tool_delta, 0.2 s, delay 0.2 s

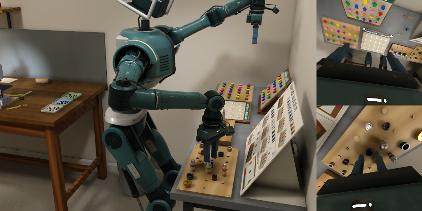R 178 616 1107, 0 100 0, -70 0 -72, 32. L 455 312 1693, 0 100 0, -26 0 -97, 110. Base. Camera 655, 0 36 93, 100 1 0

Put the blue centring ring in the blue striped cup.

R501500509500500500500 L500500500 B500500500
